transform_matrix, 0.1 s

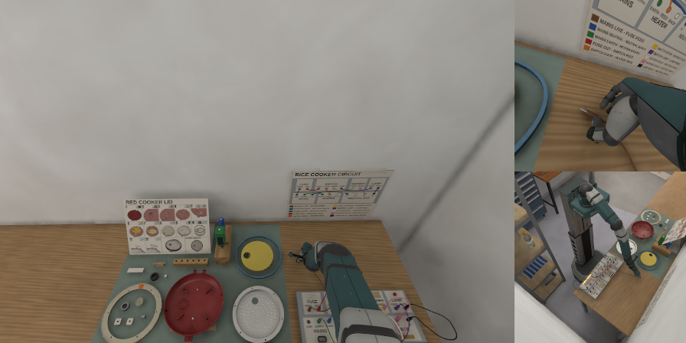R 669 31 20, 11 28 -95, 93 -37 0, 12, tips 18 27 106, 17 66 108, 6 43 74. Base. Camera 24 182 1150, 74 8 -66, 10 -99 0
matrix: 0.349 0.930 0.112 0.669 0.888 -0.366 0.279 0.031 0.300 0.002 -0.954 0.020; gripper: 0.012; thumb: 0.018 0.027 0.106; index: 0.017 0.066 0.108; middle: 0.006 0.043 0.074
base: 0.000 0.000 0.000

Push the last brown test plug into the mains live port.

matrix: 0.322 0.942 0.094 0.674 0.906 -0.335 0.260 0.036 0.277 0.001 -0.961 0.003; gripper: 0.013; thumb: 0.017 0.027 0.106
